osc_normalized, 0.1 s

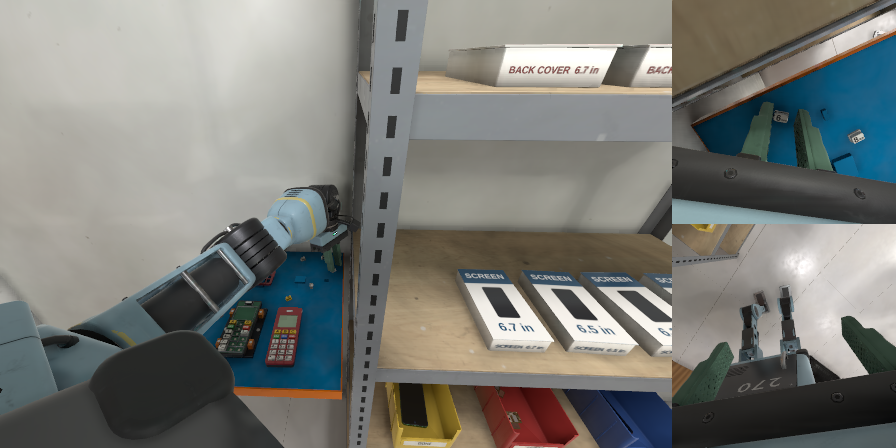R 264 -141 358, 0 0 -100, 0 -100 0, 110. L 628 447 29, -1 -21 -98, -100 0 1, 23. Base. Head 39 32. Camera 152 56 546, 66 54 -52, 63 -78 0

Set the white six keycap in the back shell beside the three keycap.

[0.000, 0.000, 0.000, 0.000, 0.000, 0.000, -1.00, -0.001, 0.000, -0.018, 0.000, 0.000, 0.000, 0.59, 0.000, 0.000, 0.000, 0.000, 0.000]
